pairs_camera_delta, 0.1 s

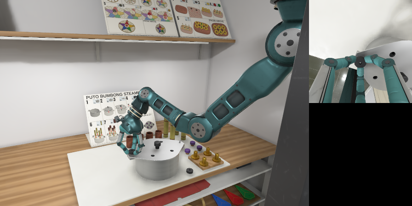R -95 202 883, -1 96 28, 94 -9 34, 24, tips 0 -21 151, 17 10 151, -17 10 151. Base. Camera 573, 2 -96 -28

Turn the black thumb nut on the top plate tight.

position x=+0 y=-1 z=-1 rotation rx=-0.2 ry=+27.7 rz=+8.7 grip=-15 thumb thumb_x=+0 thumb_y=+9 thumb_z=-4 index index_x=-12 index_y=-7 index_z=-6 middle middle_x=+10 middle_y=-6 middle_z=-5 | base forward=+0 left=+0 turn_left=+0.0
